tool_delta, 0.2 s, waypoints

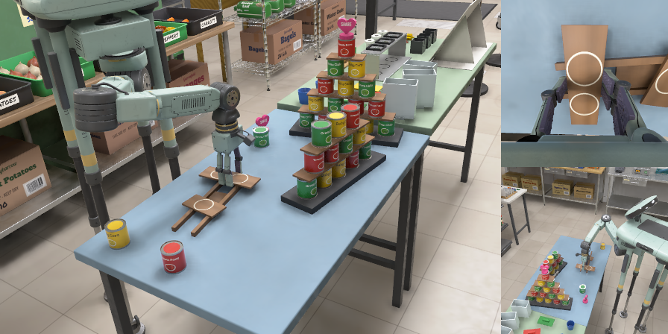R -111 734 1290, 0 100 0, -52 0 -86, 57. Base. Camera 769, -4 48 87, 100 8 0

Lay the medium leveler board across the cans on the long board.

R505497469500500499491 B500500500
